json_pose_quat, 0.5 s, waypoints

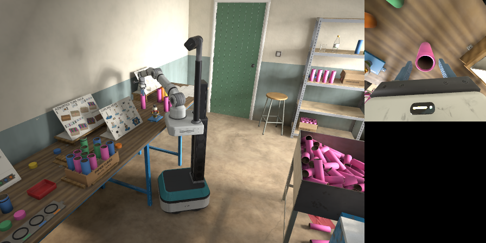R 354 -671 181, 0 0 -100, 18 -98 0, 70. Base. Camera 389 1908 1057, -17 -88 -43, -98 19 1
{"arm": {"position": [0.354, -0.671, 0.181], "rotation": [0.000, 0.996, 0.090, -0.002], "gripper": 0.070}, "base": [0.000, 0.000, 0.000]}

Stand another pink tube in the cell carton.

{"arm": {"position": [0.353, -0.671, 0.149], "rotation": [0.001, 0.996, 0.090, -0.002], "gripper": 0.050}}
